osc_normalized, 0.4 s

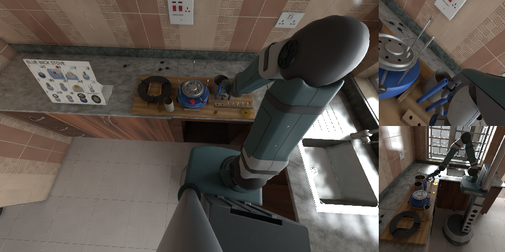R 521 83 185, 7 0 -100, 98 16 7, 8, tips 18 31 106, 18 64 107, 6 44 74. Base. Head 12 67. Camera -4 185 831, 38 8 -92, 20 -98 0

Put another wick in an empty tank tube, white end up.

[-0.011, -0.298, -0.415, 0.022, 0.006, -0.193, 0.83, 0.000, 0.000, 0.000, 0.000, 0.000, 0.000, 0.000, 0.000, 0.000, 0.000, 0.000, 0.000, 0.000, 0.000]
